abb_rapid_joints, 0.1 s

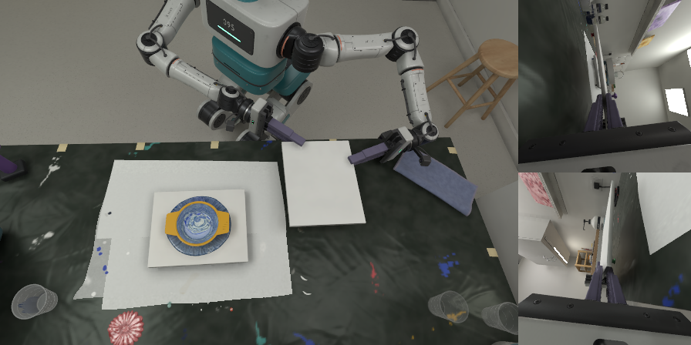R joints 80 -13 -96 87 -28 -3 21, 269 403 75, -14 99 -5, -2 -5 -100, 11. L joints 87 145 -104 96 3 76 -17, 211 553 78, 90 -44 -3, 3 -2 100, 9. Torso joints 99. Camera 717 562 809, -36 -23 -90, -66 75 7
T_ROB_R: MoveAbsJ [80.1,-13.4,-95.5,86.8,-28.3,-3.0,20.6], vmax, fine, tool0;
T_ROB_R: g_MoveTo 10.9;
T_ROB_L: MoveAbsJ [86.8,144.8,-104.4,95.7,3.1,75.9,-16.6], vmax, fine, tool0;
T_ROB_L: g_MoveTo 8.8;
Set_torso [98.9];

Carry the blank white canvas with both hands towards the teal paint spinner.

T_ROB_R: MoveAbsJ [77.2,-13.1,-93.4,86.3,-30.5,-1.5,18.7], vmax, fine, tool0;
T_ROB_R: g_MoveTo 6.6;
T_ROB_L: MoveAbsJ [87.6,144.8,-104.6,95.8,4.0,76.2,-16.5], vmax, fine, tool0;
T_ROB_L: g_MoveTo 1.1;
